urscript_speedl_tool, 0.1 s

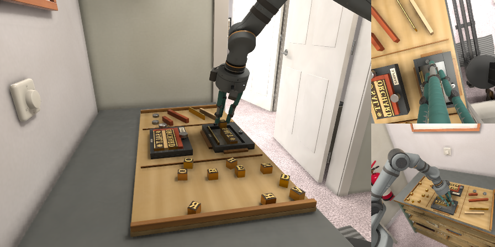R 126 306 822, -12 94 33, 79 -11 60, 31. Base. Camera 1182, -1 37 93, 100 3 0

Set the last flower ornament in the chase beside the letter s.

speedl(in_tool([-0.021, -0.012, 0.056, 0.00, 0.00, 0.00]), a=5)
rq_move(200)
set_base([0.000, 0.000, 0.00])
